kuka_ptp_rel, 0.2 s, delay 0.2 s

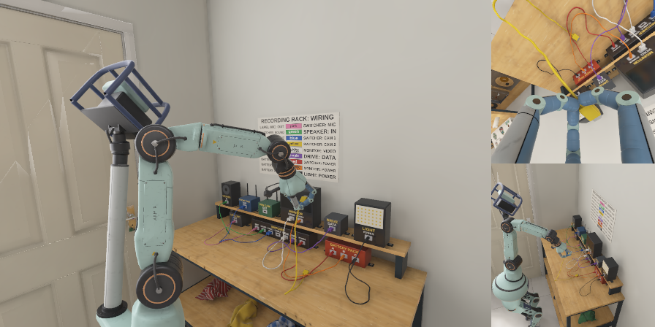R joints 33 -10 105 21 52 -58, 416 -190 335, 49 -7 -87, 84 32 45, 5, tips 0 1 132, 15 8 132, -11 7 132. Torso joints 233. Base. Camera -325 -626 628, 72 68 -15, 68 -73 -5

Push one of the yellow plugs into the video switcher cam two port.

PTP_REL {A1 1.68, A2 -3.21, A3 -1.28, A4 2.26, A5 0.41, A6 0.12}
GRIP(0.0)
